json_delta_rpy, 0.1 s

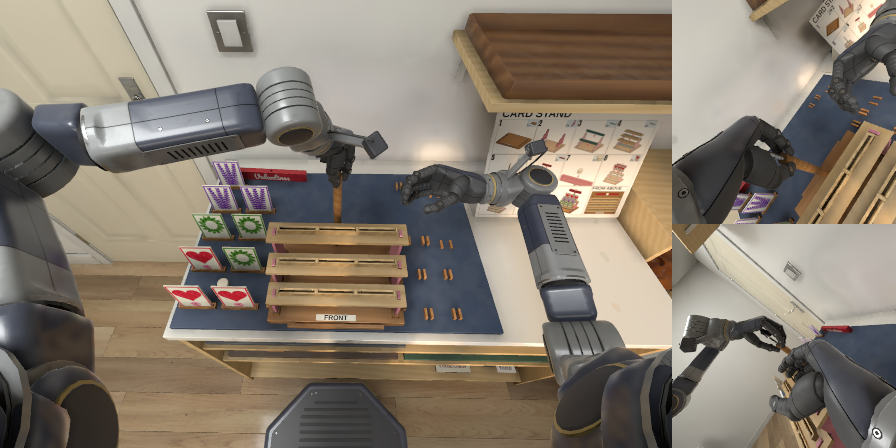R 453 -155 273, -63 78 0, 78 63 -1, 36, tips 15 21 125, 21 73 126, 4 72 126, -13 73 121, -27 74 109. L 504 -5 278, -1 1 -100, -91 41 1, 8, tips 17 -35 124, 24 -57 125, 6 -59 125, -10 -40 60, -21 -39 55. Base. Head 0 54. Camera 107 -1 681, 58 0 -82, 0 -100 0

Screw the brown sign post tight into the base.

{"right": {"position": {"x": 0.3, "y": 0.3, "z": -0.1}}, "left": {"position": {"x": 0.2, "y": 0.2, "z": 0.3}, "rotation": {"roll": 0.0, "pitch": 0.0, "yaw": -8.2}, "grip": 0.00, "ring": {"ring_x": 0.0, "ring_y": -0.5, "ring_z": -1.4}}}
